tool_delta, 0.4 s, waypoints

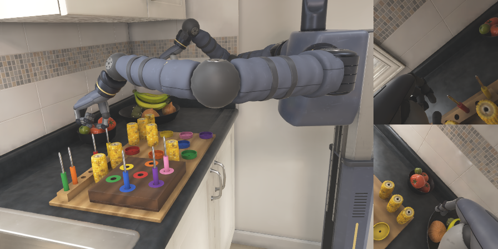R -89 191 1266, 0 100 0, -100 0 8, 96, tips 15 -12 123, 23 106 124, 6 106 125, -10 40 66, -21 39 60. L -289 268 832, -9 100 3, 95 9 -31, 7, tips 17 -31 106, 18 -63 108, 6 -44 74, -10 -40 66, -22 -39 60. Base. Camera 437, -2 31 95, 100 6 0

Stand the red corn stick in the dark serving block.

R500500500500500500500t500500500i500500500m500500500r499500500l500500500 L519471508501500500501t500500500i500500500m500500501r500500500l500500500 B500500500
